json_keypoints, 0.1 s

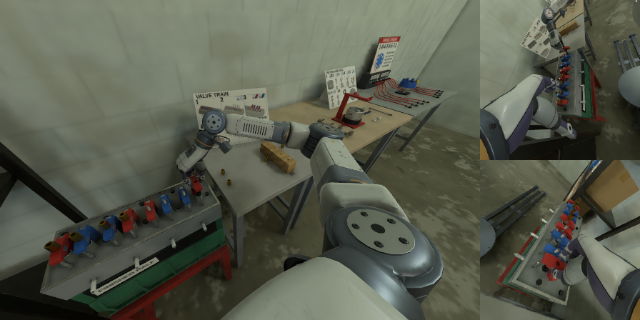R 502 -175 132, 1 0 -100, 16 99 0, 8, tips 15 31 124, 16 62 125, 7 45 63, -10 42 56, -22 42 51. L 410 285 320, 1 0 -100, -34 94 0, 96, tips 15 12 123, 21 -106 124, 4 -106 125, -13 -107 122, -28 -104 102. Base. Head -40 40. Camera 115 -55 546, 59 -49 -65, -64 -77 0
{"right": {"points": [501.2, -175.0, 252.1, 500.3, -189.0, 132.1, 504.7, -161.3, 132.1], "thumb": [15.4, 30.6, 124.0], "index": [15.9, 61.9, 125.2], "middle": [6.5, 45.4, 63.1], "ring": [-9.7, 42.4, 56.1], "little": [-21.9, 41.9, 50.9]}, "left": {"points": [408.9, 284.8, 440.1, 389.7, 339.0, 319.9, 429.6, 230.1, 320.4], "thumb": [15.0, 12.0, 123.1], "index": [21.1, -105.7, 124.2], "middle": [4.0, -106.2, 125.3], "ring": [-12.5, -106.9, 121.5], "little": [-28.1, -104.4, 102.2]}, "base": [0.0, 0.0, 0.000], "head": [-0.695, 0.701]}

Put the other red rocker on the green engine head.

{"right": {"points": [501.3, -175.1, 249.6, 500.9, -185.1, 129.6, 504.0, -165.3, 129.6], "thumb": [18.4, 49.6, 117.0], "index": [18.6, 43.7, 118.7], "middle": [6.5, 45.2, 63.3], "ring": [-10.7, 43.4, 56.0], "little": [-21.6, 41.9, 50.8]}, "left": {"points": [408.6, 285.0, 440.1, 389.5, 339.1, 319.8, 429.4, 230.2, 320.4]}, "base": [-0.1, -0.2, 0.000]}
